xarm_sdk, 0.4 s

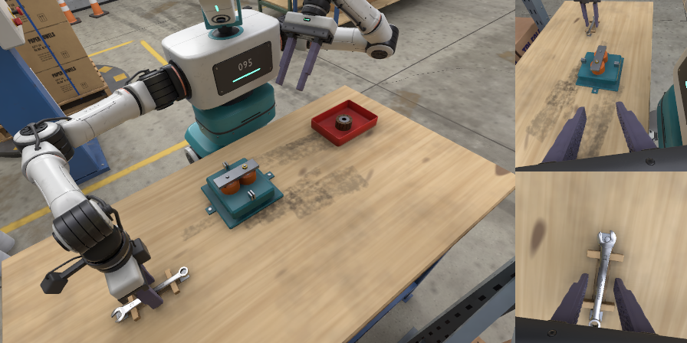R 461 -507 900, 1 -1 -100, -100 6 -1, 45. L 296 40 1087, 18 -63 -75, -96 -28 0, 52. Camera 805 -408 1488, -58 35 -74, 60 79 -10
right.set_servo_cartesian([461.0, -507.0, 899.8, -179.2, -0.3, -93.7])
right.set_gripper_position(296)
left.set_servo_cartesian([296.0, 40.1, 1087.3, 179.8, -41.2, -73.5])
left.set_gripper_position(348)

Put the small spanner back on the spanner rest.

right.set_servo_cartesian([455.0, -502.4, 936.1, -175.5, -2.5, -93.8])
right.set_gripper_position(528)
left.set_servo_cartesian([296.0, 40.1, 1087.4, 179.8, -41.2, -73.5])
